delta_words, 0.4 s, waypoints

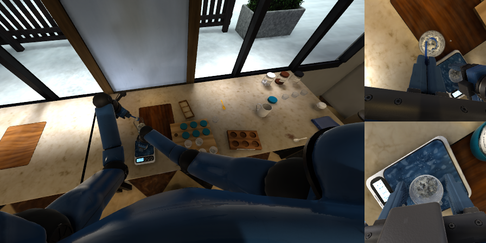R -272 860 358, -34 94 6, 17 0 99, 66. L -334 664 472, 11 94 32, 81 10 -57, 6. Base. Head -10 57. Camera 922, 0 84 54, 100 0 0

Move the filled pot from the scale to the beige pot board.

R right 0 close 8 L right 0 tipaway 0 close 6 B500501500 E500500
